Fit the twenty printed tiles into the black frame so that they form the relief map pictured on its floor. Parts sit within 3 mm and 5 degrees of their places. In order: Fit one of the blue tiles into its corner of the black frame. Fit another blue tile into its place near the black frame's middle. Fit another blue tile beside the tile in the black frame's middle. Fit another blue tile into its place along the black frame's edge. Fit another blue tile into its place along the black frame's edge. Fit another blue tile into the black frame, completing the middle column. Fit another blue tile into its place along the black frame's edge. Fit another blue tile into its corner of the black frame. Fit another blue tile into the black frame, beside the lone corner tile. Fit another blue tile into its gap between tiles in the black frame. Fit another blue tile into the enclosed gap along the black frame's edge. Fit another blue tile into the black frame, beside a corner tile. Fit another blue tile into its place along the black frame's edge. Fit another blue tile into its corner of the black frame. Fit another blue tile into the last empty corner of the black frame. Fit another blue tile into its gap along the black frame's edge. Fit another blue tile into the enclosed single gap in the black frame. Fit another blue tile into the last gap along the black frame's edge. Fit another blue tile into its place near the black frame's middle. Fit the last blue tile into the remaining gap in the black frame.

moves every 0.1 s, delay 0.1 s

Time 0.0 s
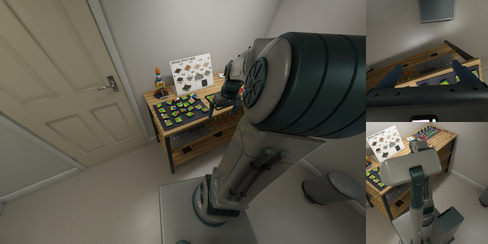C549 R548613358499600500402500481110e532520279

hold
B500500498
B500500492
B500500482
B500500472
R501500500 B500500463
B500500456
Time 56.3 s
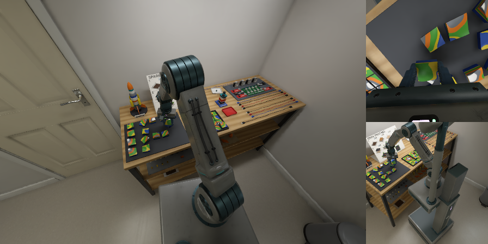C549 R477661385499600500402499518044e500543326

R547494501500547500500
R547496501500547500500
R546498500499547500500
R546499500499547499500
R546501501500547499500
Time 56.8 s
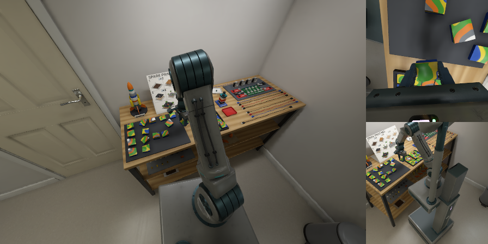C549 R503659386499600499452500588044e505539323

R546502501500547499500
R546504501500547500500
R546505501500547500500
R546506500500547499500
R546508500500546499500
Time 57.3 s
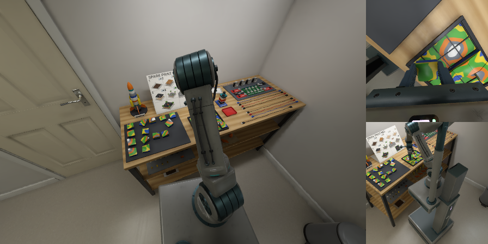C549 R528661386499600500539501592044e508540327

R545510501500546499500
R541511501500541500500
R534512500500534500500
R524513500500524499500
R514514500500515499500
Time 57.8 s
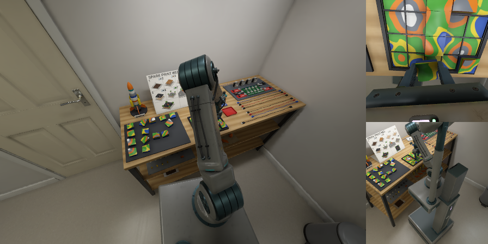C549 R549667386499600499591501541044e511547335

R506513500500507500500
R502509500
R500504500
hold
hold
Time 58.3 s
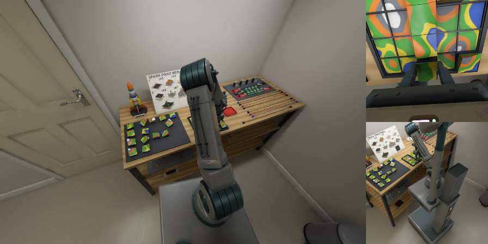C549 R552672386499600499595501532044e512551340

R500500500
hold
R500501502501500500500
R500502504
R500503505
R499504503
R499505500
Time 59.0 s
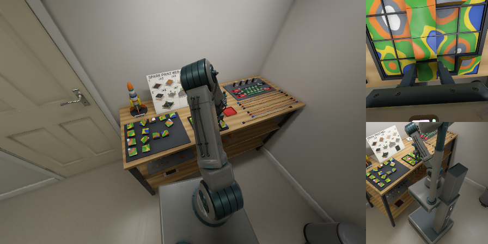C549 R552672388499600500595501532044e512551340

R500505499
R501505500
R500503500
R500501500
hold
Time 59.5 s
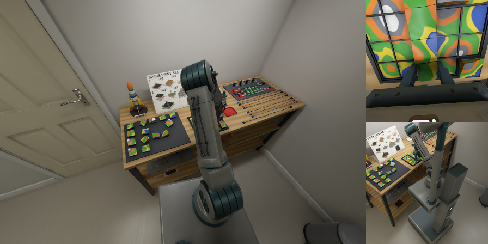C549 R551675388499600500595501532044e512553342

hold
R500501500500500500511
hold
hold
hold
R500497500
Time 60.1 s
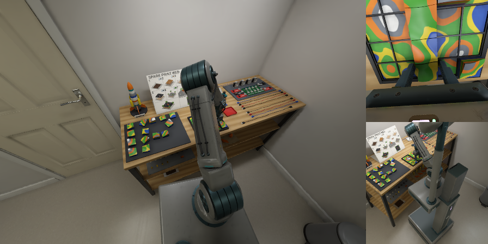C549 R551675388499600500595501532055e512553342

R500489500
R499481500500499500500
R494480499500495500500
R486482499500490500500
R474486498500481500500
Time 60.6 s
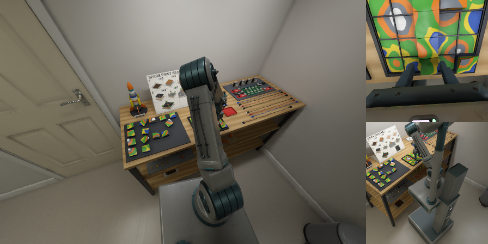C549 R550668388499600500593501537055e511549338

R461489497500472500500
R449492496500463499500
R441494496500457500500
R439497496500455500500
R440499496500455500500
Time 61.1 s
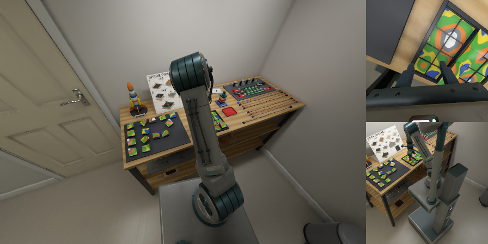C549 R525663386499600500553500585055e505542328

R439501495500455500500
R439501495500455500500
R439503495500456500500
R439505496500456500500
R439506495499455500500
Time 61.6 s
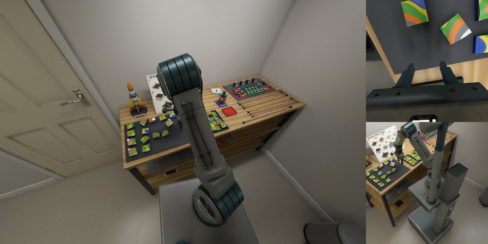C549 R491664383500600501471499596055e498541323

R439506495499455500500
R439507495500456501500
R439507495500456501500
R440507495500455500500
R441507496500456500500
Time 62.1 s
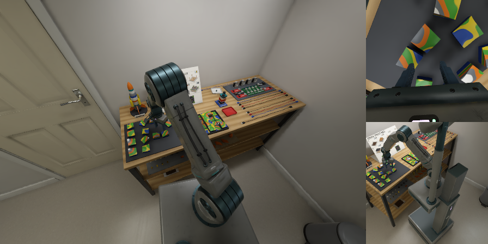C549 R461667381500600500413500548055e489547324

R448507496500462500500
R458506497500469500500
R472503498500479500500
R484502499500488501500
R493501499500495501500
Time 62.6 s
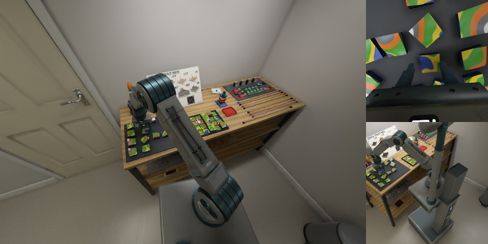C549 R436670379501600500401501484055e480556327

hold
R500500500500500500500
hold
hold
R501502500
R501504500500501500500
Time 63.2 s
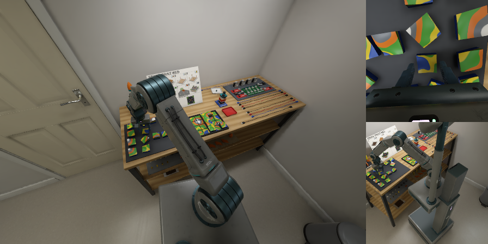C549 R434670379500600500402500481055e480557328

R500506500
R500506499500501500500
R500506499500501500500
R501506500500501500500
R500505500500501500500
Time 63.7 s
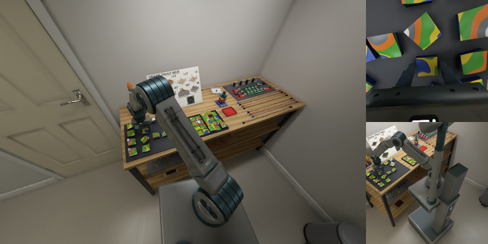C549 R434673379500600500402500483055e479558329

hold
hold
hold
R500500500500500500460
R500500500500500500460
R500500500500500500460
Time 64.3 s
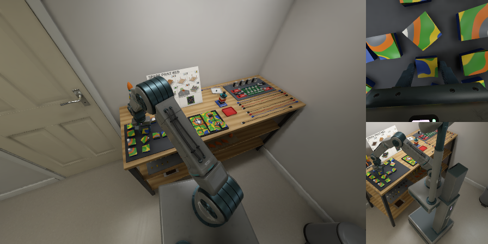C549 R434674379500600500401500483045e478559329

R501500500500500500490
R501498500500500500490
R500492500500500500490
R502486500500501500500
R508483500500503500500
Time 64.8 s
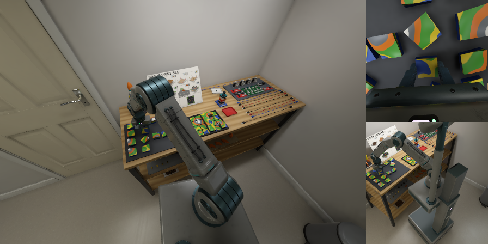C549 R434672379500600500401500483044e479558328

R517483501500507500500
R529483502500511500500
R542485502500516500500
R553488502500520500500
R560491503500523501500
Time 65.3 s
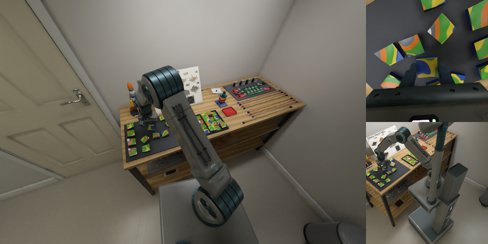C549 R447664379500600500400500500044e486549325

R562494503500524500500
R562496503499524500500
R561498503500524500500
R562500503500524500500
R562503502500523500500
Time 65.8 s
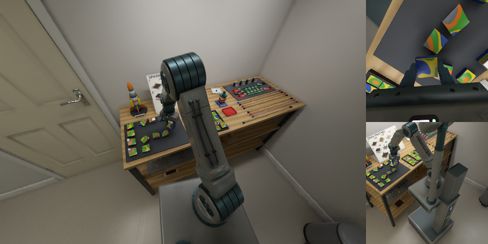C549 R483661381499600501412499547044e500540323

R561505502500523500500
R561507503500524500500
R561509503500524500500
R562512503500524500500
R559513502500522500500
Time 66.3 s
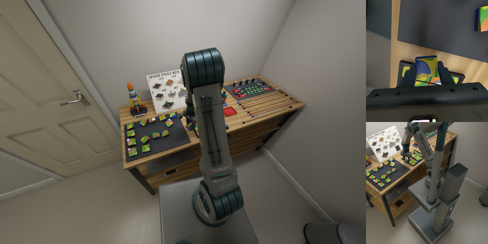C549 R516665382499600501442499581044e512539326

R551514502500519500500
R539513501500516500500
R526510501500511500500
R515506501500505500500
R506503500500502500500
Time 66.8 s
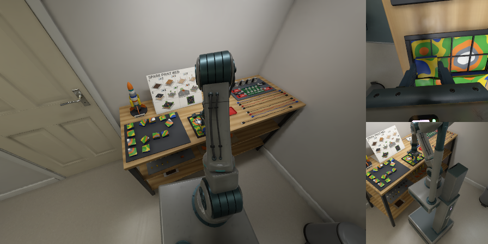C549 R538672383499600501468499595044e522542333

hold
hold
hold
R501499500
R503500498
R504500497499500499500
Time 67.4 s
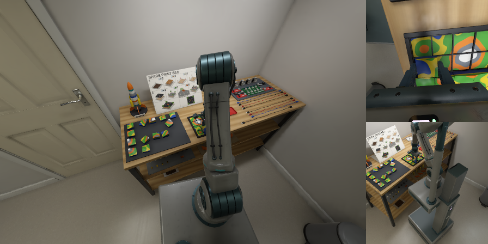C549 R539672383499600501469499595044e522543333

R505500497
R504501497
R503503498
R501505500
R500506500
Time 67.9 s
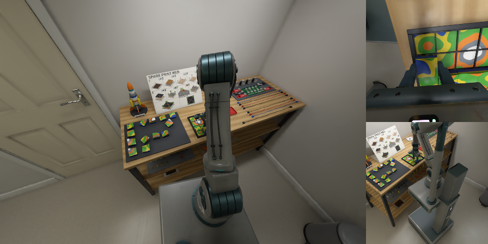C549 R541673381499600500469500595044e523543334

R500504500
R500502500
hold
hold
R500501500500500500511
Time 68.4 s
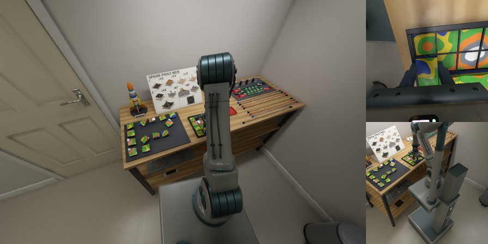C549 R541675382500600500469500595044e523544335

hold
hold
hold
R500496500
R500488500
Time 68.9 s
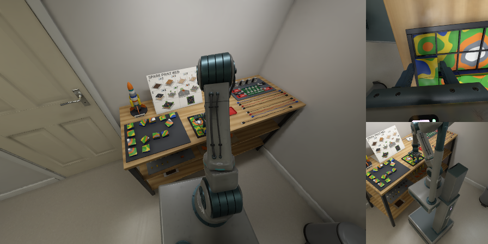C549 R541675382500600500469500595055e523544335

R497483501500498500500
R492482503500495500500
R483485507500490500500
R470487511500482500500
R457490516500475500500
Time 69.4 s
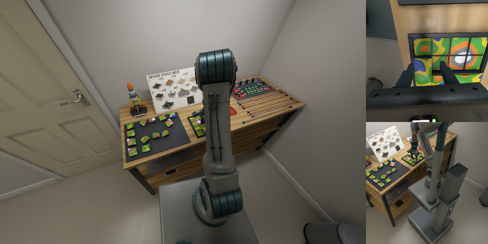C549 R536666384500600500458500591055e521540330

R445492520500468500500
R439495522500464500500
R437497523500463500500
R436499523500462500500
R436501523500462500500
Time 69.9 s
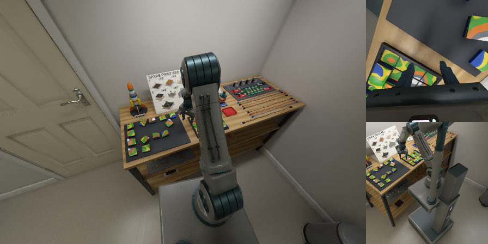C549 R505663395500600500412500548055e512543332

R437504523500463500500
R437506524500463500500
R440508522500465501500
R448509519500470501500
R460509515500476500500
